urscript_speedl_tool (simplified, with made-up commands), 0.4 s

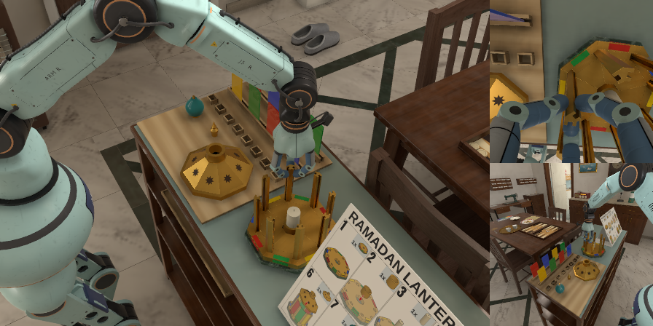R 99 909 810, 1 100 4, 5 4 -100, 10, tips 0 -12 146, 10 7 146, -13 7 146. Base. Camera 1052, -1 74 67, 100 1 0

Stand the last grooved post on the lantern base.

speedl(in_tool([-0.001, -0.012, 0.018, -0.09, 0.01, 0.00]), a=5)
rq_move(255)
set_thumb([0.000, 0.000, 0.000])
set_index([0.000, 0.000, 0.000])
set_middle([0.000, 0.000, 0.000])
set_base([0.000, 0.000, 0.000])
